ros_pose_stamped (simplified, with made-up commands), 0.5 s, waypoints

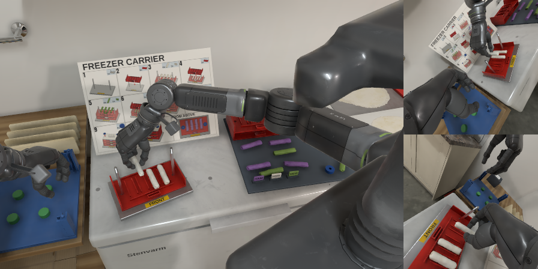R 546 80 108, 0 0 -100, 11 99 0, 4, tips 15 33 124, 16 58 125, 6 45 63, -10 42 56, -22 42 51. L 515 283 192, 0 -1 -100, -68 73 -1, 31, tips 15 -24 124, 23 -70 125, 6 -70 125, -10 -40 66, -21 -39 60. Base. Camera -43 246 782, 61 -39 -69, -54 -84 0
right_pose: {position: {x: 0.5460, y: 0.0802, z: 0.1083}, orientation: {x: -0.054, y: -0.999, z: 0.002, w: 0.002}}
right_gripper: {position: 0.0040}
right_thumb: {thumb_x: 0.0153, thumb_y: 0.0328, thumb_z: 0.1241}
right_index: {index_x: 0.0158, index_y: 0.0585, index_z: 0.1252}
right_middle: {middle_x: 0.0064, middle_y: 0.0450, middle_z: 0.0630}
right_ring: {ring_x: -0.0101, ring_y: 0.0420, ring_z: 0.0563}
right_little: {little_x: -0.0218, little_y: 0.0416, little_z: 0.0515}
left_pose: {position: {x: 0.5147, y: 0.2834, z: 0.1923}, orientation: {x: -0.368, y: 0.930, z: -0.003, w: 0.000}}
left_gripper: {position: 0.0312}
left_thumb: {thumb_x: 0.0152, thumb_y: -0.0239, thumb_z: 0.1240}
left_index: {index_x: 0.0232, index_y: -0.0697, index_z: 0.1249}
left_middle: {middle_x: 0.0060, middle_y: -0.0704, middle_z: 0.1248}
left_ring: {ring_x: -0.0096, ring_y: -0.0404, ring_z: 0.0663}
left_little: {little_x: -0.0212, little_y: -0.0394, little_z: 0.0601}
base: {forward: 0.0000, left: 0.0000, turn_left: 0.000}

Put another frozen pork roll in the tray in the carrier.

right_pose: {position: {x: 0.5459, y: 0.0789, z: 0.0426}, orientation: {x: -0.055, y: -0.998, z: 0.000, w: -0.001}}
right_gripper: {position: 0.0000}
right_thumb: {thumb_x: 0.0159, thumb_y: 0.0406, thumb_z: 0.1222}
right_index: {index_x: 0.0169, index_y: 0.0511, index_z: 0.1229}
right_middle: {middle_x: 0.0063, middle_y: 0.0445, middle_z: 0.0635}
right_ring: {ring_x: -0.0106, ring_y: 0.0415, ring_z: 0.0568}
right_little: {little_x: -0.0214, little_y: 0.0411, little_z: 0.0518}
left_pose: {position: {x: 0.5145, y: 0.2825, z: 0.1924}, orientation: {x: -0.368, y: 0.930, z: -0.002, w: 0.000}}
left_gripper: {position: 0.0315}
left_thumb: {thumb_x: 0.0154, thumb_y: -0.0235, thumb_z: 0.1241}
left_index: {index_x: 0.0232, index_y: -0.0699, index_z: 0.1249}
left_middle: {middle_x: 0.0060, middle_y: -0.0705, middle_z: 0.1249}
left_ring: {ring_x: -0.0096, ring_y: -0.0404, ring_z: 0.0655}
left_little: {little_x: -0.0210, little_y: -0.0394, little_z: 0.0602}
base: {forward: -0.0001, left: 0.0002, turn_left: 0.000}
